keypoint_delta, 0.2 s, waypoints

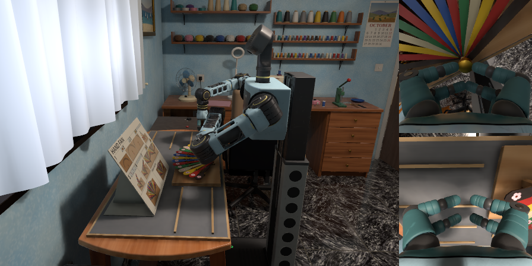R 20 550 1631, 0 100 0, -3 0 -100, 13, tips 19 -15 109, 19 14 109, -19 15 109, -19 -15 109. L 87 583 1336, 0 100 0, 56 0 83, 18, tips 19 17 108, 19 -17 109, -19 -6 108, -19 6 108. Base. Camera 662, 0 32 95, 100 -1 0

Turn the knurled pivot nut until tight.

R500500500500500505500500496t500500500i500500500m500500500r500501500 L498500498495501485507501514t500496498i500506497m500504497r500496497 B500500500
